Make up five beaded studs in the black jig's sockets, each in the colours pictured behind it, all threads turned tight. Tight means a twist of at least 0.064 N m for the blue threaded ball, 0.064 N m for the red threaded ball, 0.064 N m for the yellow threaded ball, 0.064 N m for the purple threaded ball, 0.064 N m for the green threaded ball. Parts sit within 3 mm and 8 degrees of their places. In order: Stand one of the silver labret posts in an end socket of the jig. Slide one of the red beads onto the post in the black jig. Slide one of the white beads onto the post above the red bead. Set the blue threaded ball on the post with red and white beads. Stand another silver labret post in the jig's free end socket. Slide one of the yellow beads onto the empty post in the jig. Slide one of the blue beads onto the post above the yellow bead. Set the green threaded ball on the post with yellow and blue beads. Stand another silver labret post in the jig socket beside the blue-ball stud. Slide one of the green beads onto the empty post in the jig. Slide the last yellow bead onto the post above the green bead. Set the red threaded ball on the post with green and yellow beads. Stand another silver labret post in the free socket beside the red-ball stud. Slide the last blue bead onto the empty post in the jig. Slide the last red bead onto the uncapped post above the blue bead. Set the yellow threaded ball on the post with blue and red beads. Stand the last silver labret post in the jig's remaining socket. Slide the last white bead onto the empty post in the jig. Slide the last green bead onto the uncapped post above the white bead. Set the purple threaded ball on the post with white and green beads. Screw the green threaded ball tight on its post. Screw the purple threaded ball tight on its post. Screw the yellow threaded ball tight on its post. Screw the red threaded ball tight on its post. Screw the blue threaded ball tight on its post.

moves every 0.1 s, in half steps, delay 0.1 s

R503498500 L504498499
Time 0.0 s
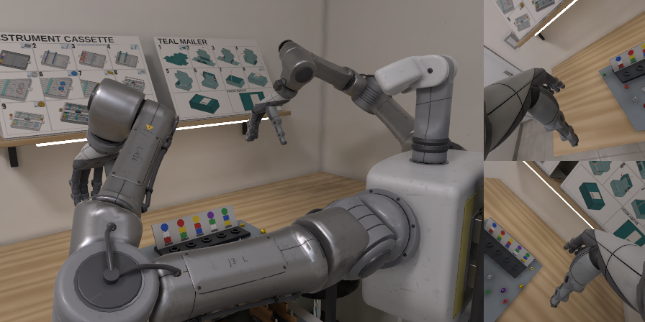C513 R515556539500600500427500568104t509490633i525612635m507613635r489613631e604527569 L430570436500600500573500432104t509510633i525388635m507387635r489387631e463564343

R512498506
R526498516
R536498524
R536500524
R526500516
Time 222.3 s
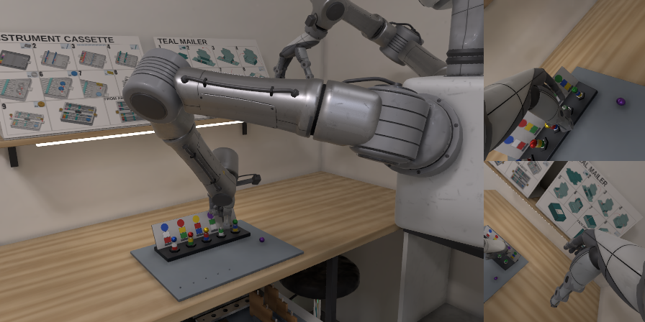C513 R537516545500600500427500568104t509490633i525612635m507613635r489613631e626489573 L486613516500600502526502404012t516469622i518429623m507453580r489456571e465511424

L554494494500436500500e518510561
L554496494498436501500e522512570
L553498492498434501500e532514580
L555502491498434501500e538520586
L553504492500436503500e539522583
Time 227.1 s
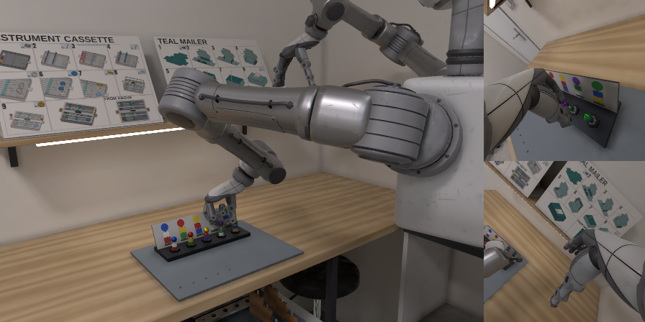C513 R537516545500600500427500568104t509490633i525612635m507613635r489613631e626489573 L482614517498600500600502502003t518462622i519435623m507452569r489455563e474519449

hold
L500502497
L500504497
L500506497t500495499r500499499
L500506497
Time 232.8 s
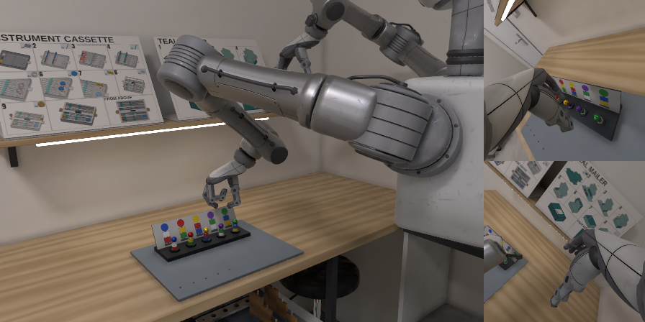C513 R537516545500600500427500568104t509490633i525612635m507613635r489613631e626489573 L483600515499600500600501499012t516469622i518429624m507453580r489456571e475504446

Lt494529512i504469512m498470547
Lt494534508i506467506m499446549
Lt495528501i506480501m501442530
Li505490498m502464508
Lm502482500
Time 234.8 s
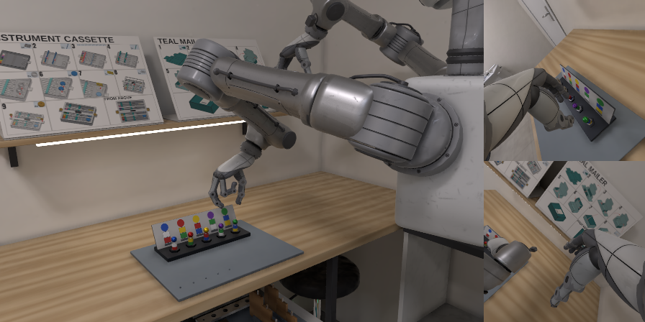C513 R537516546500600500427500568104t509490633i525612635m507613635r489613631e626489573 L488598521500600500591500542036t514476634i525425635m507424635r489456571e483505458

L509504509500472500500t501492501i500505500m500505500
L509506509501472502500t500499500
L510508508501472502500t500496498i500506499m500506499r500500497
L509508506500472500500t500498500i500501500m500501500r500500501
L510512503499474498500t500496500i500501500m500501500r500500501e528502529
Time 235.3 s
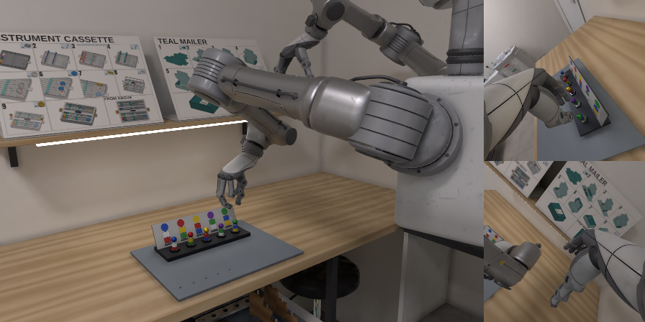C513 R537516546500600500427500568104t509490633i525612635m507613635r489613631e626489573 L491600524500600500575500566019t516468633i525433635m507433635r489456569e488510465

L506516501499474498500t500502501i500499501m500499501e577440554
L502512503501472502500t500501500e586436557
L501504504502470503500t500501500e574464546
L502510499500474500500t500499500e554492535
L499512498500476500500e546502531
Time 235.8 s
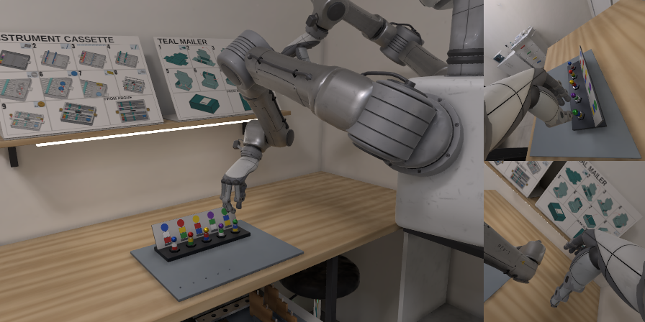C513 R537516546500600500427500568104t509490633i525612635m507613635r489613631e626489573 L492603525499600500558500582020t515468634i526432636m507432636r489456571e503500475

L499512498500478500500e541510530
L502512499500478500500e534514525
L503512498500480500500e530518523
L503510498500480500500e527520520
Le514516512
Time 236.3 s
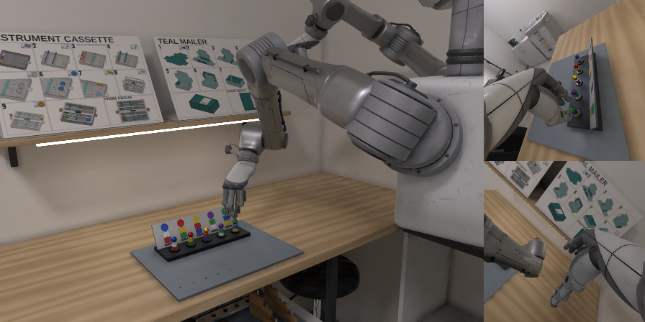C513 R537516546500600500427500568104t509490633i525612635m507613635r489613631e626489573 L492607525500600500540500592019t516467634i526432636m507432636r489456571e513500482

L500502497500496500500
L499500496
hold
hold
hold
L499498496
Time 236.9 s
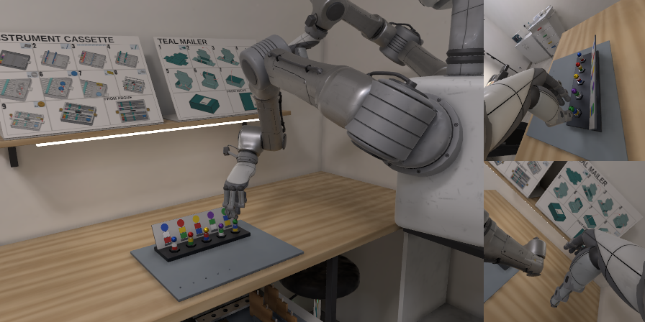C513 R537516545500600500427500568104t509490633i525612635m507613635r489613631e626489573 L492608525500600500537500593019t516467634i526432636m507432636r489456571e515501483

L498498494
hold
hold
hold
L502508496
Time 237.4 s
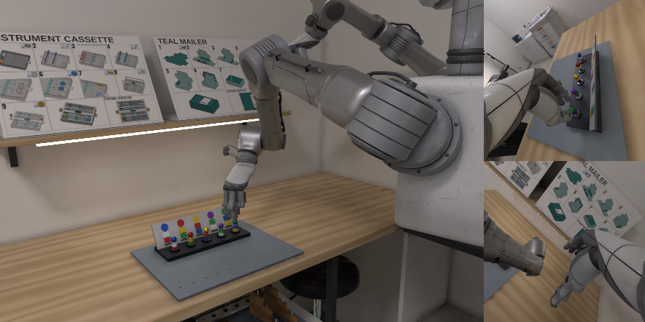C513 R537516545500600500427500568104t509490633i525612635m507613635r489613631e626489573 L491608525500600500537500593019t516467634i526432636m507432636r489456571e515501483

L502518496
L500520497
L499516498e506522508
L500512497
L502506496
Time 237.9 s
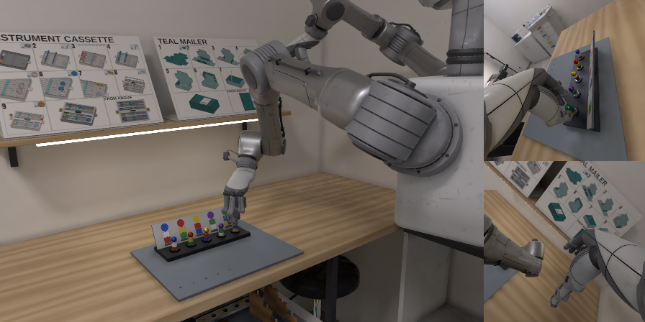C513 R537516546500600500427500568104t509490633i525612635m507613635r489613631e626489573 L491612525500600500537500593019t516467634i526432636m507432636r489456571e515504484

hold
hold
hold
L498500497500502500500t501497500i500505499m500504499
L499500498500504500500t501495500i500507499m500506499e489514498
L500498497502504499500i500506500m500506500
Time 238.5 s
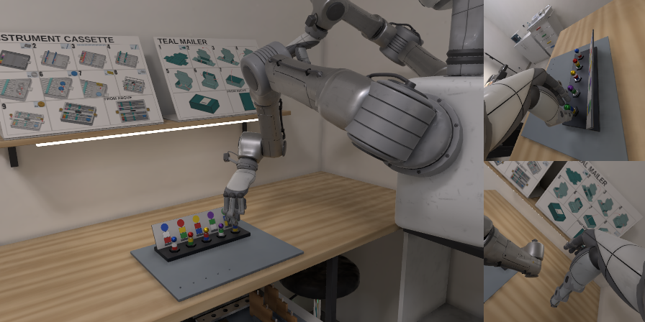C513 R537516546500600500427500568104t509490633i525612635m507613635r489613631e626489573 L491613525500600500538500593013t516465634i526436635m507435635r489456571e514505484

L499498496502504499500t501496500m500504500
L500498497500504500500t500499500i500499500m499500500
L500498497500504500500t500494498i499502499m500501499r500500499
L500500497500506500500t501490497i499504498m500503498r500500497
L500500497500512500500t501491497m500504498e496504498
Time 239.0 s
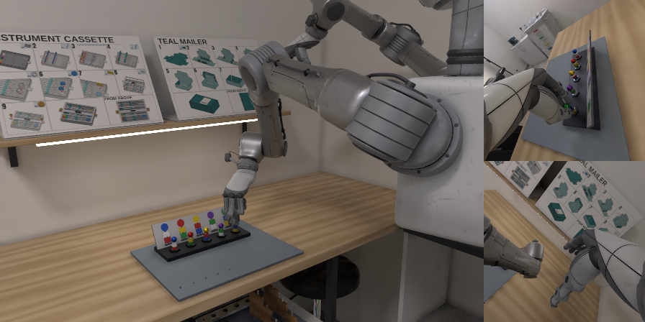C513 R537516546500600500427500568104t509490633i525612635m507613635r489613631e626489573 L491613525500600500541500591009t516462634i525438635m507437635r489456571e514505484

L499500496500548500500t500495499r500500497e466496480
L499498496500588500500t500495499i500503499r500500497e437488459
L500498497502610499500t500494498r500500497
L500498497502614499500t500492498r500500497e460464460
L504500495502614499500t500491497i499503499m500504498r500500497e430486442
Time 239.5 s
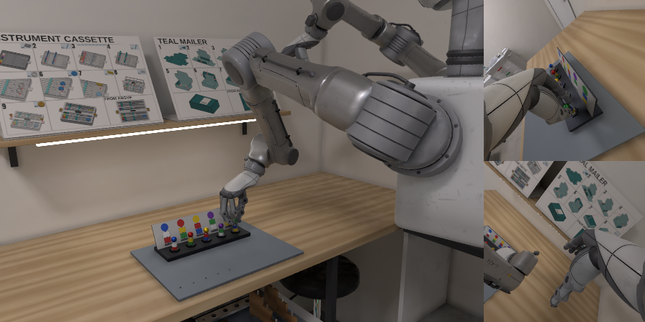C513 R537516545500600500427500568104t509490633i525612635m507613635r489613631e626489573 L491613525500600499588500547007t516462634i526439635m507438635r489456566e505500477

L505500494502614499500t500491497i499504499r500499497e386526411
L501500494502614499500t500492497m500505498r500499497e378546395
L498500494503612498500t500492498
L501500494503614498500t500492498r500499498e420524400
L504498495502614499500t500491498
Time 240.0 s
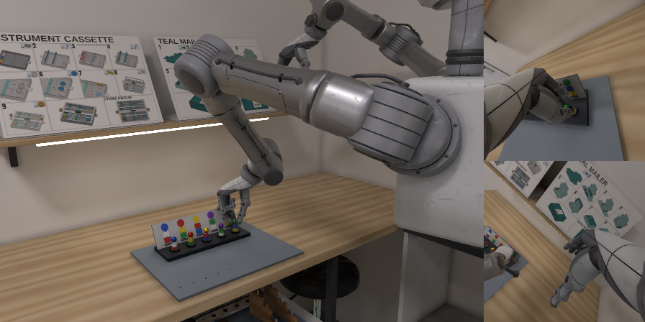C513 R536516545500600500427500568104t509490633i525612635m507613635r489613631e626489573 L492613525500600499580499440007t517462634i526439635m507438635r489455561e479503452

L501498494502614499500t500491497r499499499
L498500494503614498500t500491497r499499499
L497500495502614496500t500492497
L497498495500614497500t500492497
L498498497502614499500t500492497
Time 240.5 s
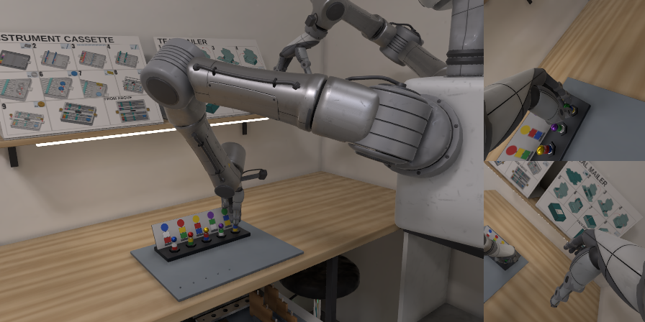C513 R536516545500600500427500568104t509490633i525612635m507613635r489613631e626489573 L492613525500600499499499400007t517462634i526439635m507438635r488454560e470506436

L498498497502614499500t499492498e504524524
L498498497500614497500t499492498
L497500495499606498500t499492498
L499498498499568498500t499491497
Lt499491497e505522518
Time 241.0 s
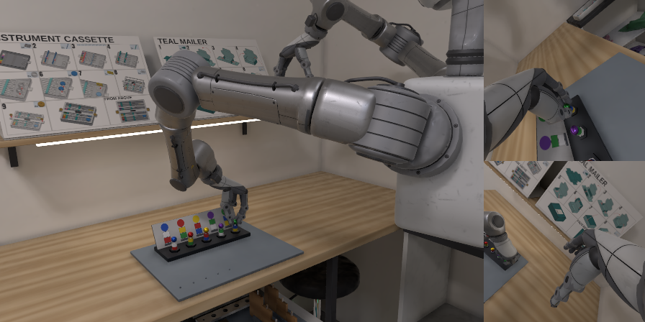C513 R536516545500600500427500568104t509490633i525612635m507613635r489613631e626489573 L491613525500600501416500446007t517462634i526439635m507438635r488454560e472511443

L500498497t499491497
Lt499492497
Lt499492497
Lt499492498
Lt499494499i499503499m500503499
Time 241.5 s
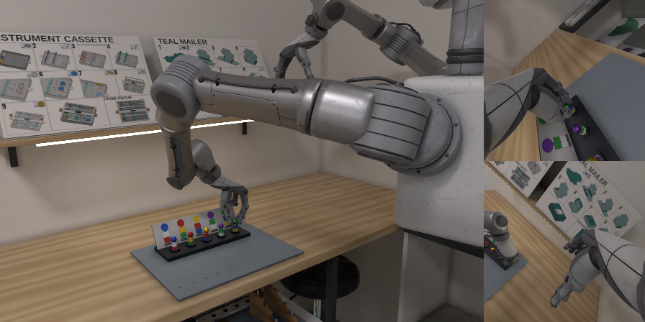C513 R537516545500600500427500568104t509490633i525612635m507613635r489613631e626489573 L491613525500600500414500449007t517462634i526439635m507438635r488454560e472513445

L502498499500496500500t500498500i500501500m500501500
L502498499500490500500t500500499i500499500m500499500
L500498497500478500500t500500499
L500498497500462500500t500501500i500499500m500499500
L502498499500432500500t500501500i500498500m500499500
